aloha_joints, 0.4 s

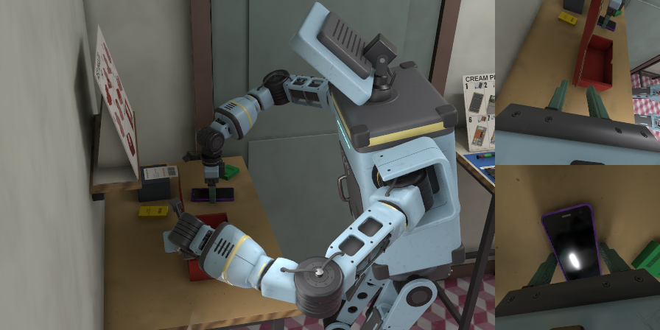R joints 91 53 -101 91 82 -70 41, 477 -344 13, -1 -1 -100, -2 -100 1, 80. L joints 82 46 -67 87 110 -67 -51, 537 166 184, 6 -71 -70, -99 -13 4, 36. Torso joints 494. Base. Camera 452 1344 1089, -5 -87 -50, -100 5 0
[1.424, 0.809, -1.163, 1.516, 1.927, -1.162, -0.885, 0.33, 1.591, 0.931, -1.765, 1.583, 1.434, -1.224, 0.707, 0.72, 0.494, 0.000, 0.000, 0.000]

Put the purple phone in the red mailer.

[1.423, 0.810, -1.162, 1.519, 1.927, -1.161, -0.885, 0.33, 1.622, 0.950, -1.749, 1.616, 1.447, -1.265, 0.713, 0.64, 0.494, 0.000, 0.000, 0.000]
